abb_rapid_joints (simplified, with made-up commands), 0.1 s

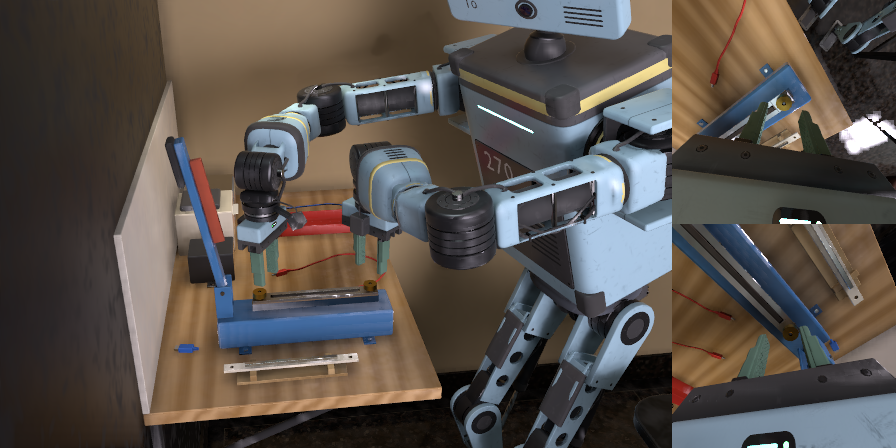R joints 100 22 -89 75 -96 86 -83, 561 -123 139, -1 0 -100, 70 71 -1, 44. L joints 98 3 -91 99 -99 89 -59, 365 -71 145, 0 -1 -100, -43 90 0, 44. Torso joints 473. Base. Camera 875 1023 811, -33 -84 -44, -93 38 -1
T_ROB_R: MoveAbsJ [99.9,22.2,-89.3,75.1,-95.7,86.4,-82.7], v10, fine, tool0;
T_ROB_R: g_MoveTo 43.7;
T_ROB_L: MoveAbsJ [98.4,2.8,-91.3,98.7,-99.3,89.3,-58.6], v10, fine, tool0;
T_ROB_L: g_MoveTo 43.8;
Set_torso [473.0];
Set_base [0.0,0.0,0.0];

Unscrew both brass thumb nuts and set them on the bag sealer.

T_ROB_R: MoveAbsJ [99.5,21.8,-89.2,73.8,-96.0,86.0,-79.0], v60, fine, tool0;
T_ROB_L: MoveAbsJ [97.8,2.8,-92.0,98.1,-100.0,88.7,-59.0], v40, fine, tool0;
T_ROB_L: g_MoveTo 40.8;
Set_base [-0.2,-0.2,0.0];
